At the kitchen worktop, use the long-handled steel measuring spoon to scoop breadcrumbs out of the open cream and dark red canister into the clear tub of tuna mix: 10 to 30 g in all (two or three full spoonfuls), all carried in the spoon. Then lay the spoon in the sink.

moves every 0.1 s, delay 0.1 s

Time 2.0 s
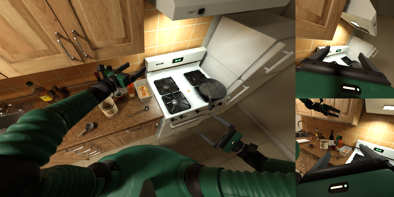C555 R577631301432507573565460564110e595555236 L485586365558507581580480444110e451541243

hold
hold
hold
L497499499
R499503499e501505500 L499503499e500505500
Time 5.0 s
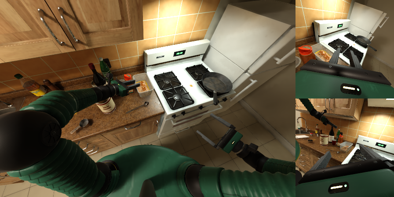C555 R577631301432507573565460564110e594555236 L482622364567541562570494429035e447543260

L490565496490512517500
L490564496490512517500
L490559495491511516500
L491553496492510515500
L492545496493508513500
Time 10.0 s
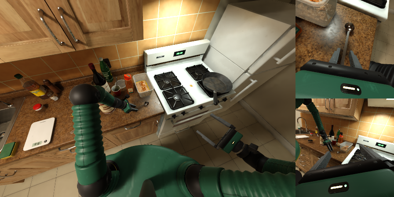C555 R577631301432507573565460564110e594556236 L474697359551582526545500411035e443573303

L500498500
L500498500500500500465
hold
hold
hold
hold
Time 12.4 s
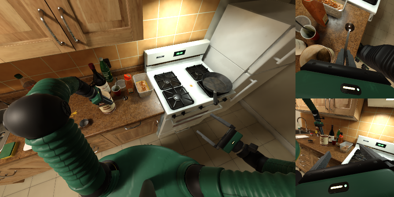C555 R577631301432507573565460564110e595556236 L432648346534592518546500411010e443548273

L444475513495499509500
L444482513496500509500
L444489512496500509500
L450497508496499508500
L459503504497499507500
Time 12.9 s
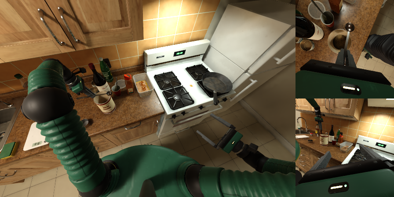C555 R577631301432507573565460564110e595556236 L403638352519598509547499412010e437555283

L472504501498500505500
L483503500499500503500
L492501499
hold
hold
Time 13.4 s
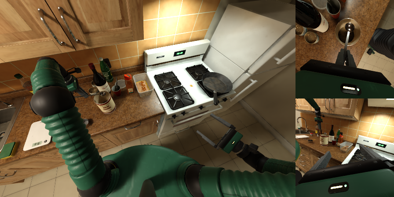C555 R577631301432507573565460564110e595556236 L392640353513599506547499412010e433560289

hold
L500499499499500503500
L501501500498500505500
L502504500495500509500
L503506501493500513500
L505507502492500516500
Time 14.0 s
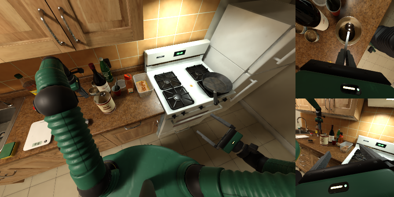C555 R578631301432507573565460564110e595556236 L393641353506600503547500412010e436560290

L505508502491500518500
L506509503491500518500
L507510503491500517500
L508512503491500517500
L508515503490500518500
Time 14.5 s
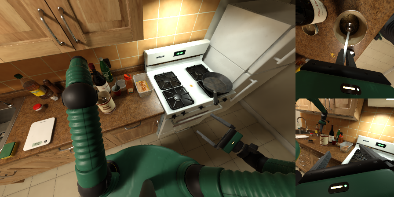C555 R577631301432507573565460564110e595555236 L396647355475596487547500412010e448564297

L508517504490500518500
L508518504491500517500
L508518504493500515500
L507519503494500513500
L504520501495500509500
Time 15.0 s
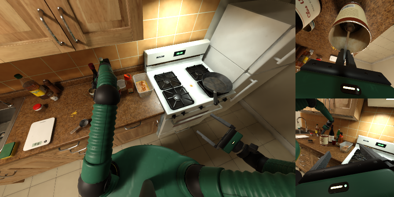C555 R577631301432507573565460564110e594555235 L400656357447580471548500412010e462578306

L502521500497500505500
L501517500500501501500
L502513501502501498500
L504508501504500493500
L505505502505500489500
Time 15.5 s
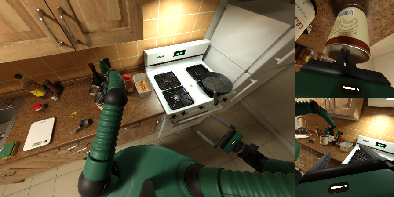C555 R577631301432507573565460564110e594555236 L402666359441574469547501412010e465587310

L505505502506500487500
L505504503507500487500
L502497501506500489500
L499490499505500491500
L494483496505500492500
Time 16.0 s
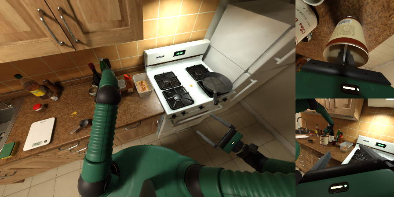C555 R577631301432507573565460564110e594556236 L405668360457587477547500412010e460580307

L492478494505500491500
L489476493505499489500
L487477492506499487500
L485479492508500485500
L485481492509500483500
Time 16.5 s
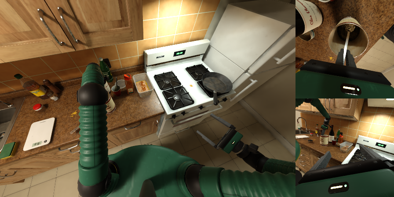C555 R577631301432507573565460564110e594556236 L401658358474596486548500412010e450568300

L485484492509500483500
L486488492510500483500
L487492492510500482500
L488494493510500482500
L490496494509500482500
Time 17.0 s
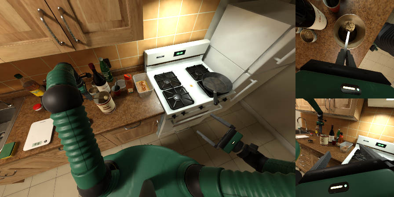C555 R577631301432507573565460564110e595556236 L394651354505600503547500412010e435561291

L491497494509500482500
L492499495510500483500
L493500496510500483500
L496500497508500485500
L497501497506500487500
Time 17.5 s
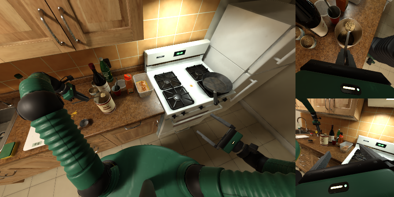C555 R577631301432507573565460565110e595556236 L390650352536591520547501412010e420564287

L498501498504500491500
L500500498503499495500
hold
hold
hold
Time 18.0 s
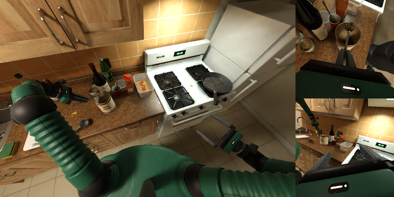C555 R578631301432507573565460564110e595556236 L389651351548584526548500412010e413568286

hold
L504497501
L510494503
L519490506500499500500
L528487509500498501500
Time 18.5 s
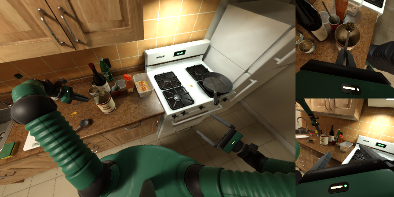C555 R578631301432507573565460564110e595556236 L391650352548584526548500412010e415567286

L539485512499497501500
L546485515499496501500
L551488515499496501500
L553491515499496501500
L553495514499496501500
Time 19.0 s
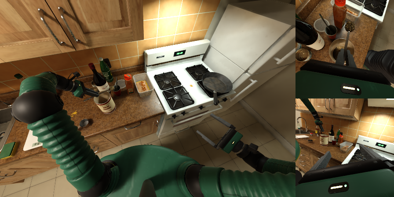C555 R577631301432507573565460564110e595556236 L412644360545585528553500415010e428558284

L552499515499496501500
L552503516499496501500
L551506517499496501500
L550508518500496501500
L548510520500496501500
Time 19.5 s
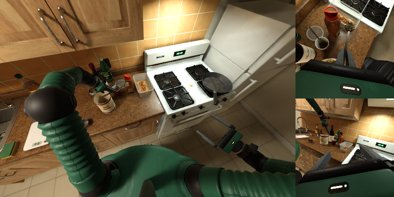C555 R577631301432507573565460564110e595555236 L440645369540587529560499420010e440554283

L546512521500496501500
L545513523500496501500
L542513526500496501500
L538514527500496501500
L530512524502498502500
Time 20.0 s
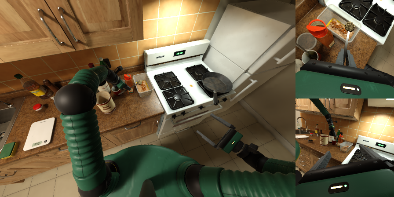C555 R577631301432507573565460564110e594555236 L465652381536588530565499424010e451559290

L521509520504500504500
L510504515508502507500
L501501510512505511500
L496499507516508515500
L494497506518510518500
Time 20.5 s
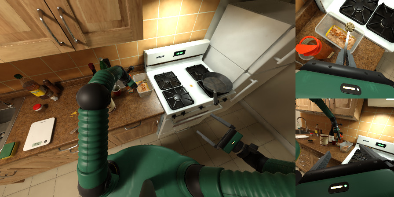C555 R577631301432507573565460564110e594555235 L475657391527588538563514424010e458563294

L493496506519510520500
L493496506520511521500
L494495506521511521500
L495494505521511521500
L496493505521511521500
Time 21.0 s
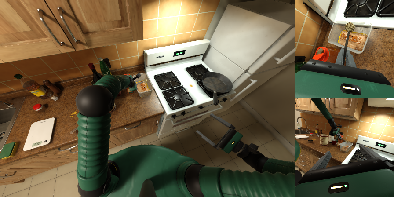C555 R577631301432507573565460564110e594555236 L473656396505573568531563429010e464558287

L497493505521511521500
L498493505521511521500
L499492504521511521500
L500492503521511520500
L500491502521511520500
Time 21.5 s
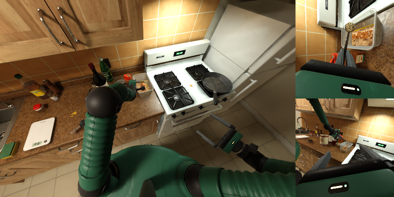C555 R577631301432507573565460564110e594555236 L472653398499547588492588453010e469560289

L502491501521511521500
L502492501521511521500
L503493500520511519500
L503493499519510518500
L502494499517508516500e513528515
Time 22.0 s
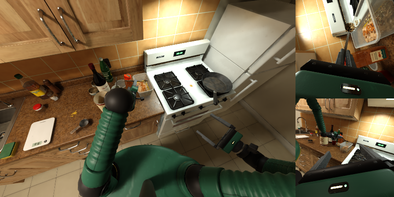C555 R577631301432507573565460564110e594555236 L474650399508512599452587493010e476571297

L502495499514507512500
L501496498509505508500
L500497498505502505500
L499498499503501502500
hold
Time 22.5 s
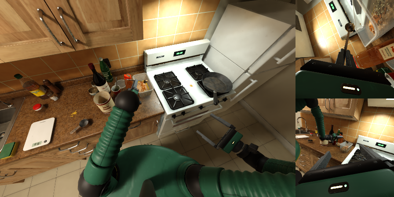C555 R577631301432507573565460564110e594555236 L476648398518494598435575516010e480581302

hold
L499498499
hold
hold
hold
